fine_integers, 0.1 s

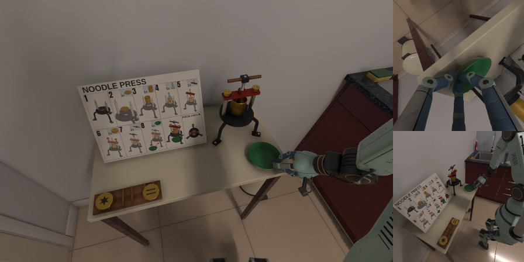R 386 -101 27, 44 43 -79, 57 54 61, 6, tips 0 -11 147, 10 6 147, -8 6 148. Base. Camera 49 210 653, 62 0 -78, 0 -100 0
38551,-10140,2728,10806,25349,8743,593,0,-1128,14726,988,590,14733,-827,580,14776,0,0,0

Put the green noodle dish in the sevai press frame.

38853,-9543,3428,10908,25282,8721,0,0,-228,14426,188,90,14332,-28,80,14276,-3,0,0
